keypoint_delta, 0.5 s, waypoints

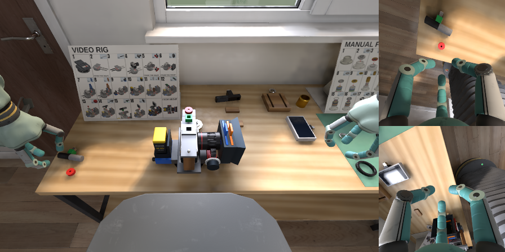R 401 376 261, 0 100 0, -76 0 -65, 33, tips 0 -25 147, 22 12 147, -21 12 146. L -401 424 262, -1 100 0, 69 1 72, 37, tips 0 31 147, 21 -12 146, -21 -12 147. Base. Head -1 49. Camera 567, 0 75 66, 100 0 0

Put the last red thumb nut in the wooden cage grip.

R500500500497500497504500503t500500500i500500500m500500500 L495556509490500484514501518t500488498i488506495m512507495 B500500500
